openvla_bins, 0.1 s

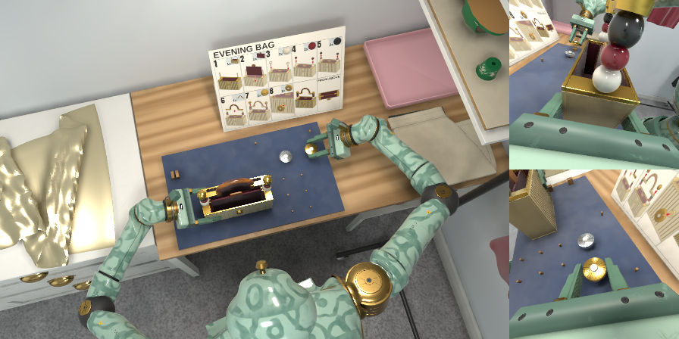R 187 -68 1423, -77 24 60, -6 -95 30, 40. L -124 106 1346, 92 -11 38, 23 92 -30, 80. Base. Camera 1386, 0 -31 -95

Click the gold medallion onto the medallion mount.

124 132 118 135 132 118 3 128 128 128 128 128 128 164 128 128 128
